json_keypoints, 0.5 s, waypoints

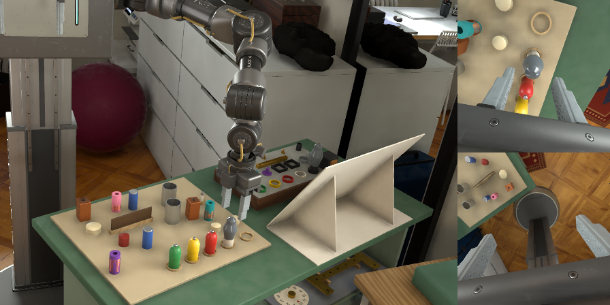R 383 -53 509, 0 0 -100, 0 -100 0, 110. L 583 403 119, -1 0 -100, 94 35 0, 52. Base. Camera 1734 -133 925, -82 36 -46, 34 93 12
{"right": {"points": [383.1, -53.4, 628.7, 383.0, 11.7, 508.7, 383.1, -118.3, 508.7]}, "left": {"points": [583.7, 402.5, 239.3, 616.9, 415.4, 119.1, 549.2, 390.3, 119.4]}, "base": [0.0, 0.0, 0.000]}

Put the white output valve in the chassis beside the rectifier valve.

{"right": {"points": [382.9, -53.2, 628.7, 382.9, 11.9, 508.7, 382.9, -118.1, 508.7]}, "left": {"points": [583.8, 401.0, 174.9, 617.2, 413.6, 54.8, 549.3, 389.0, 55.0]}}
